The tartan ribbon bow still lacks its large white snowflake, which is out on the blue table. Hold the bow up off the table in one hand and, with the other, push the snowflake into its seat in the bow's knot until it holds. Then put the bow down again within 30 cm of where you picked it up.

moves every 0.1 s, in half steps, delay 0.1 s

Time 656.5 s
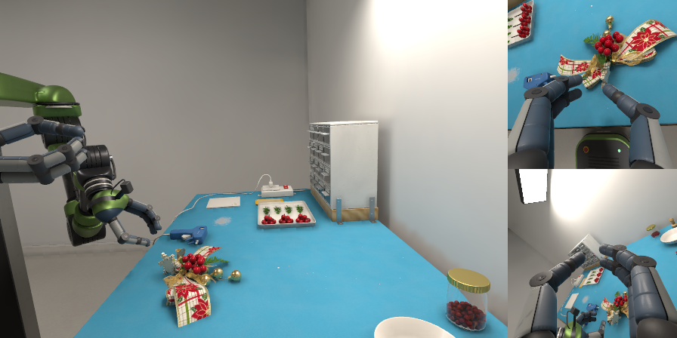C510 R432505351588489546542563435020t500481646i512518646m488518647e350582361 L430566413567573513481534408029t500524645i512478646m488477646e356579469

L460418565
L475446550
L488472529
hold
L498496505
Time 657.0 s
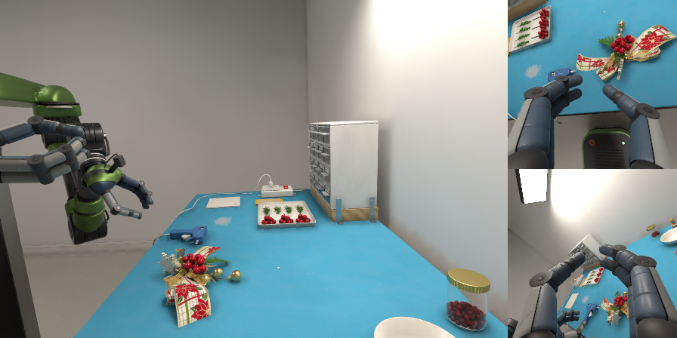C510 R433504351588489546542563435020t500481646i512518646m488518647e350582361 L423552423567573513481534408029t500524645i512478646m488478646e358577467

hold
hold
hold
hold
hold
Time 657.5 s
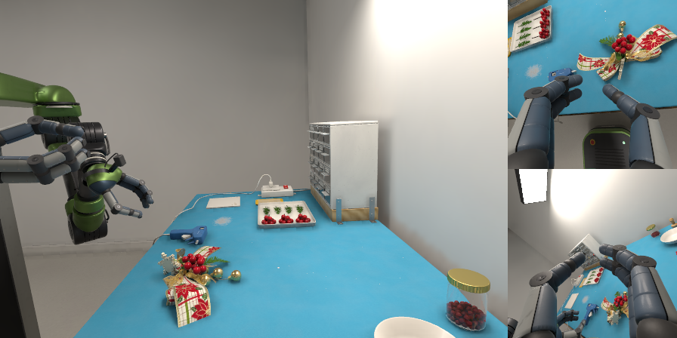C510 R432504351588489546542563435020t500481646i512518646m488518647e350582361 L423551423567573514481534408029t500524645i512478646m488478646e358577467

hold
hold
hold
hold
hold
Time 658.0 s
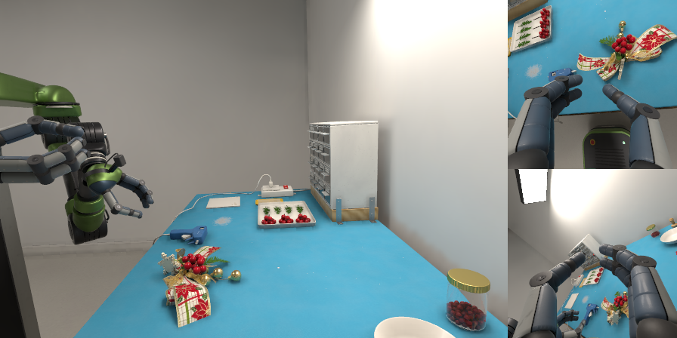C510 R433505351588489546542563435020t500481646i512518646m488518647e350582361 L423551423567573514481534408029t500524645i512478646m488478646e358577467

done
